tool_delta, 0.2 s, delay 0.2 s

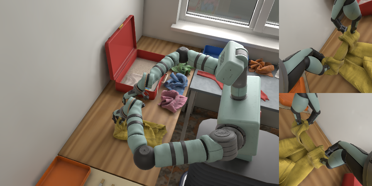R -9 1052 1067, 5 100 -2, -100 5 9, 1, tips 15 36 102, 17 50 106, 3 48 105. L -53 1051 939, 5 100 -2, 84 -5 -55, 0, tips 11 -39 102, 19 -49 105, 4 -49 106. Base. Camera 1171, 3 67 75, 100 -4 0

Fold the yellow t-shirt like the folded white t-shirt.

R505470500504501501499t502523487i499478490m501491495 L509527501496501500500t505477487i497521490m500512494 B500500500
